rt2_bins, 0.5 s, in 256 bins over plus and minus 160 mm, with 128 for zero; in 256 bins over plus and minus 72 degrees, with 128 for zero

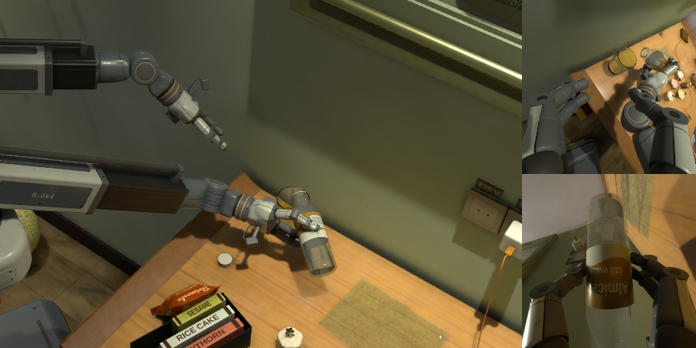R 732 -382 115, 61 -79 -6, 14 19 -97, 52, tips 0 -36 145, 12 35 146, -12 33 146. L 646 -98 204, 53 -46 -71, -25 -89 39, 56, tips 0 37 145, 12 -36 146, -12 -36 147. Camera -59 -1327 1537, 39 58 -71, 86 -51 6

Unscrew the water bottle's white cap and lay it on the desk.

0 128 128 128 127 128 128 179 128 128 128 128 129 129 128 128 128 128 128 128 128 128 128 141 128 128 128 128 128 128 128 128 128
